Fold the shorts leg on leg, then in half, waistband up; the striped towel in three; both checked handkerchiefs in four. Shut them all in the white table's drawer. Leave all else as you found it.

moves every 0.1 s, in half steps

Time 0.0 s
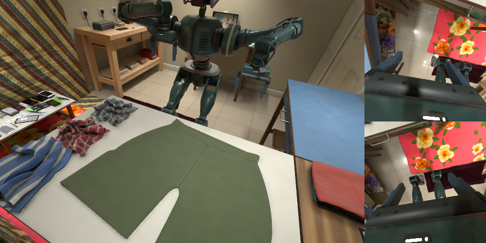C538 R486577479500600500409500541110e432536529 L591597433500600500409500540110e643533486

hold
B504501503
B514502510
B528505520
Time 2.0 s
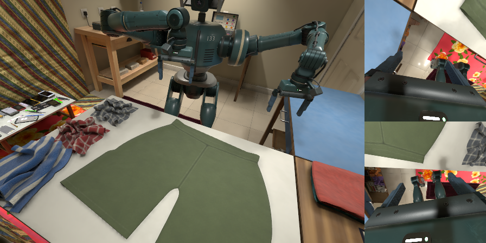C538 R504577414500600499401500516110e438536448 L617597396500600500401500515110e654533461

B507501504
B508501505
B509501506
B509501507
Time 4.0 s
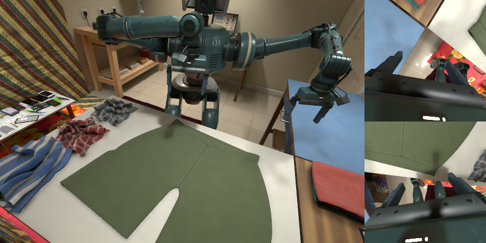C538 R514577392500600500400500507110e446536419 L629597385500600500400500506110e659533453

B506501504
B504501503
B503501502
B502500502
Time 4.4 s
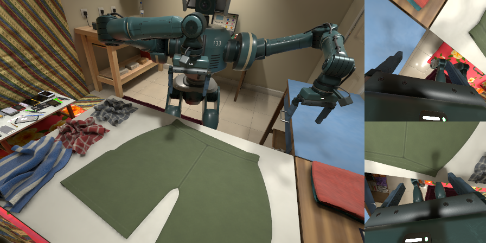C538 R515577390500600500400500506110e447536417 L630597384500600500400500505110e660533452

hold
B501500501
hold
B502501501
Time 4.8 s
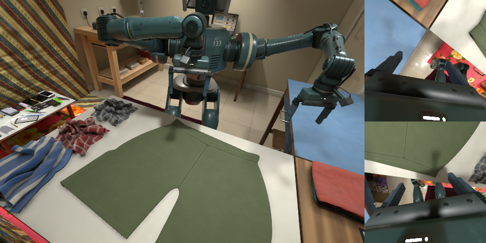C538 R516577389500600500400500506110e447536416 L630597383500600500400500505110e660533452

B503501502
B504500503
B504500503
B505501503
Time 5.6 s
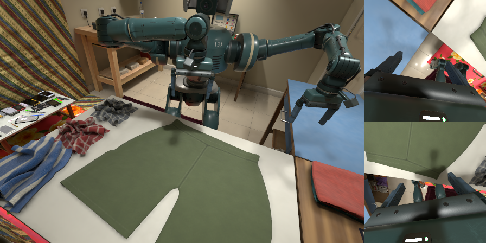C538 R518577385500600500400500504110e449536411 L633597381500600500400500503110e661533450

B504500503
B503500502
B502500501
hold
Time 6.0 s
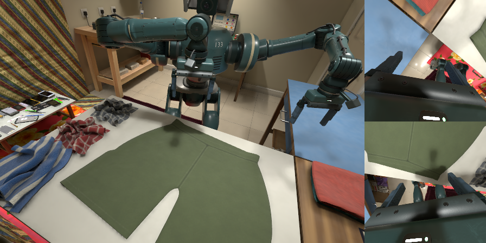C538 R518577384500600500400500503110e449536409 L633597381500600500400500503110e661533450

hold
hold
R495500497
R487502494498502501497
R475504487496506499500
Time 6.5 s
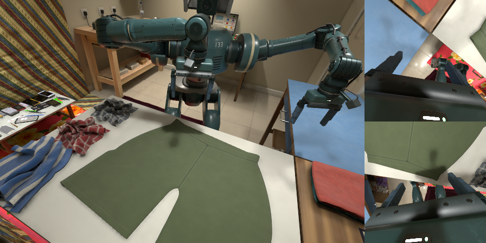C538 R517577383500600499400500504108e448536409 L633597381500600500400500503110e661533450

R464506482496508499495
R449508475494510500500
R439512470492512501494
R426516464490514501500
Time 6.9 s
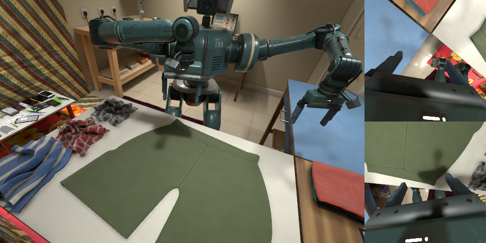C538 R509578379500600495400501510098e441538412 L633597381500600500400500503110e661533450

R418518458490516501494
R413522456487516500500
R412524454487518500494
R412528454487518500500e453516535
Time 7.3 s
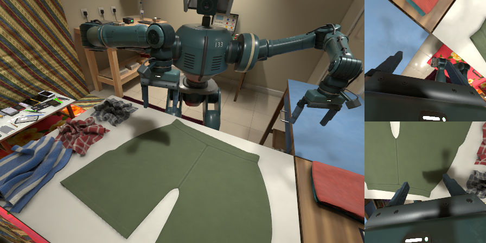C538 R492582371499599487402502521086e430543418 L633597381500600500400500503110e661533450

R414528451488518502494
R414530451486518503500
R416532452485518501494
R416534452485516501500
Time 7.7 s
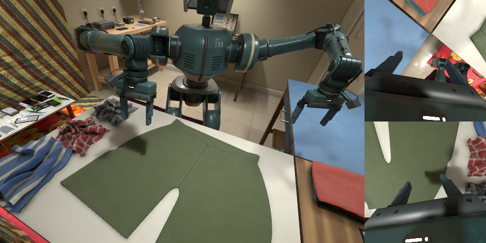C538 R474589361496598479406503533074e422547425 L633597381500600500400500503110e661533450

R418534452488514502493
R418538450486514503500
R419542449486512503494
R420544451487512504500
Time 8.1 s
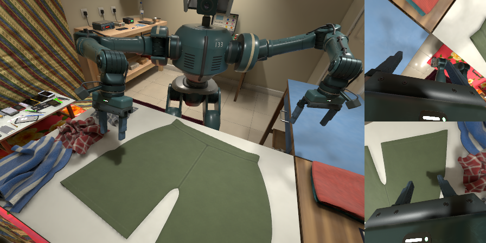C538 R455597350492595469410506543059e418552428 L633597381500600500400500503110e661533450

R422548450487512504494
R424552450487510504500
R426552451486510503495
R435548457486510503500
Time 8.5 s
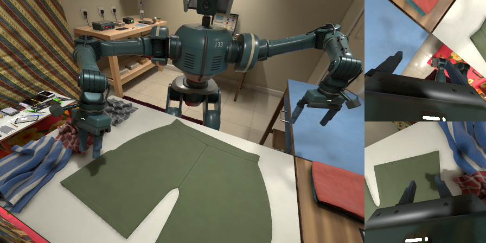C538 R439608339487591462413508549048e417557429 L633597381500600500400500503110e661533450

R443544462489508504500
R456536469491506503500e504508494
R466528476492506503497
R477518482
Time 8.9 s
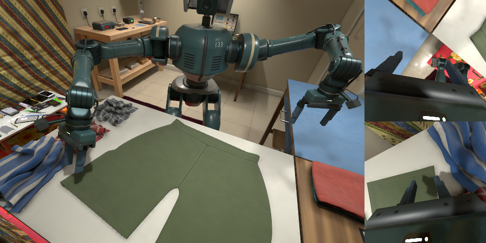C538 R428616333482588456416510553045e417560428 L633597381500600500400500503110e661533450

R486512490498502501500
hold
hold
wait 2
L503500501500498500500
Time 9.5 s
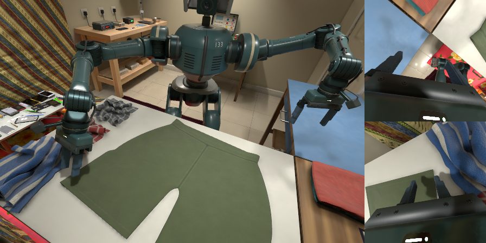C538 R427617331482588456416510554045e418561428 L633597381500600500400500503110e661533450

L508500504499496503500
L515502506499492503500
R500500500 L521504506497490505500
L523504507497488505500e512514523
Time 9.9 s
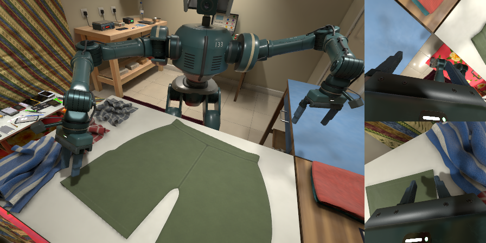C538 R427617332482588456416510554045e418561428 L635597382499600500400499499110e663535452

L525508511496486508500e513518527
L527510512497482510500e515522533
R500500500 L528516514498480511500e518532534
L526520514496480514500e520546533
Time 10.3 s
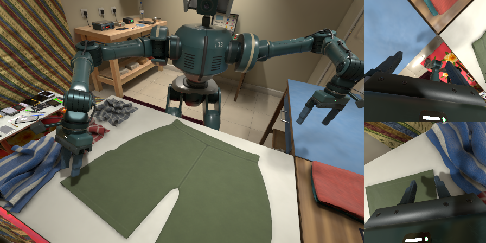C538 R427617331482588456416510554045e418561428 L641599384493600497401493488110e666540458

L520524514497480516500e519554532
L513530513498480518500e517558530
L503536509498480520500e513562525
L491542503497482522500e510572518
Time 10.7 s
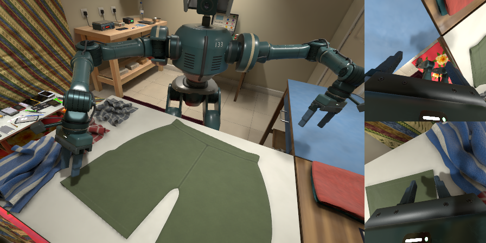C538 R427617331482588456416510554045e418561428 L644606387480598492406479472110e670552465

L476546498498486524500e506574513
L461546492498488526500
L445546487501492527500
L427540478501496527500
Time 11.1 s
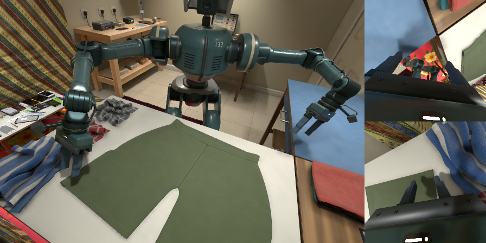C538 R427617331482588456416510554045e418561428 L638614386465593489414463465110e670557465

L409536469501500527500
L388530464499506528500
L372516459498512526500
L354504461500516525500
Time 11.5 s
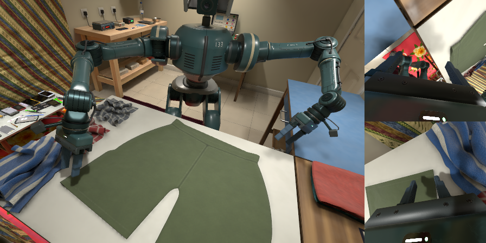C538 R427617331482588456416510554045e418561428 L615621379446584491422446467110e665544449

L333492468500522525500
L320478479502528525500
L311464492503532520500
L516506499496496501500 B500500499
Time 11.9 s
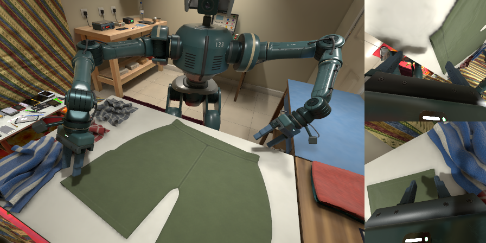C538 R427617331482588456416510554045e418561427 L593619375439579499424441474110e657540434

L539516508501496497500
hold
hold
hold
